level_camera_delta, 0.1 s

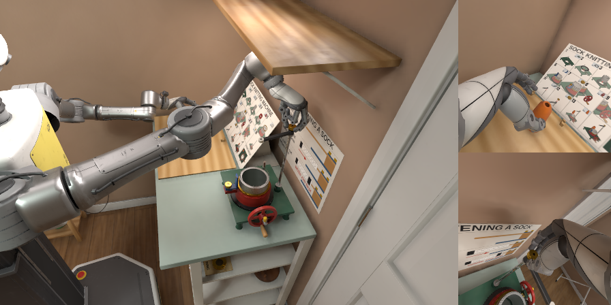R 229 516 735, 10 99 -9, 80 -14 -59, 20, tips 16 33 134, 26 68 136, 6 68 135, -11 44 63. L -146 764 1165, 78 57 -23, -29 0 -96, 68, tips 12 -9 133, 26 -93 135, 7 -93 135, -11 -43 71. Base. Camera 898, 3 66 75, 100 -4 0

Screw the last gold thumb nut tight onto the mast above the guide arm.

R501501501499482500501t500500499i500501499m500499499r500500501 L501500499500500500499t500500500i500500500m500500500r500500500 B500500500
